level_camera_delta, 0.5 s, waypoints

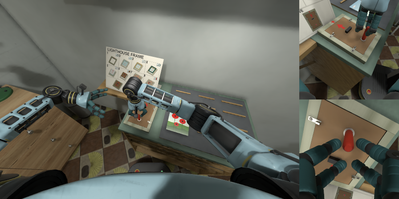R -67 527 292, 1 100 0, -100 1 -9, 20, tips 19 -19 130, 19 18 131, -19 11 129, -19 -12 128. L -238 452 316, 89 44 13, 22 -16 -96, 112, tips 19 88 117, 19 -88 117, -19 -88 118, -19 87 118. Base. Camera 603, 0 80 60, 100 0 0

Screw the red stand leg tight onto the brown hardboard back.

R490500497500434501503t500499500i500501500m500509503r500492502 L500500500500500500500t500500500i500500500m500499499r500501499 B500500500
